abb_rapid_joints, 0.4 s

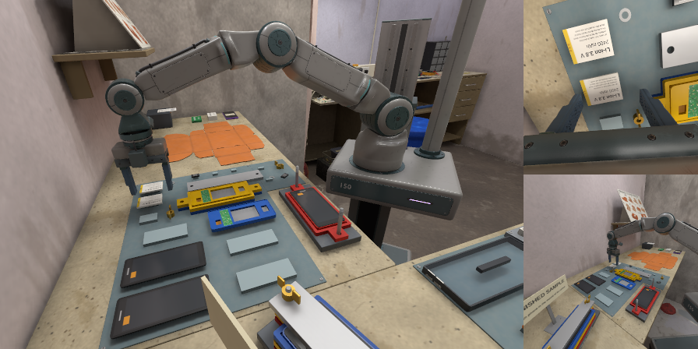R joints 54 56 19 55 -16 72 -77, 531 -483 51, 0 0 -100, -63 78 0, 78. Torso joints 419. Base. Camera 879 37 371, -77 -43 -47, -47 88 -4
MoveAbsJ [53.9,55.9,18.8,54.7,-16.4,71.8,-76.9], vmax, fine, tool0;
g_MoveTo 77.7;
Set_torso [419.2];
Set_base [0.0,0.0,0.0];

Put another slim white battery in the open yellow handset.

MoveAbsJ [53.7,59.4,19.7,49.8,-17.8,73.1,-84.2], vmax, fine, tool0;
